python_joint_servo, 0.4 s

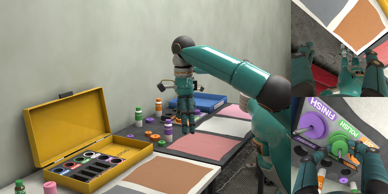R joints 118 135 -84 111 -73 91 92, 323 -554 55, 0 0 -100, 0 100 0, 38, tips 0 -28 146, 12 27 147, -12 27 147. L joints 159 71 -93 86 -58 108 -40, 502 208 247, 0 0 -100, 0 -100 0, 126, tips 0 75 145, 12 -74 147, -12 -74 147. Torso joints 304. Base. Camera 708 1255 597, -8 -97 -24, -100 9 -3
right.servo_j([2.051, 2.364, -1.471, 1.932, -1.275, 1.589, 1.611])
right.gripper.move(0.038)
right.move_thumb(0.000, -0.028, 0.146)
right.move_index(0.012, 0.027, 0.147)
right.move_middle(-0.012, 0.027, 0.147)
left.servo_j([2.771, 1.248, -1.619, 1.506, -1.008, 1.877, -0.692])
left.gripper.move(0.126)
left.move_thumb(0.000, 0.075, 0.145)
left.move_index(0.012, -0.074, 0.147)
left.move_middle(-0.012, -0.074, 0.147)
torso.move(0.304)
base.move(0.000, 0.000, 0.000)

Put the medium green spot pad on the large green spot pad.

right.servo_j([2.045, 2.366, -1.484, 1.938, -1.279, 1.569, 1.610])
right.gripper.move(0.036)
right.move_thumb(0.000, -0.027, 0.146)
right.move_index(0.012, 0.026, 0.147)
right.move_middle(-0.012, 0.026, 0.147)
left.servo_j([2.771, 1.247, -1.619, 1.505, -1.008, 1.877, -0.692])
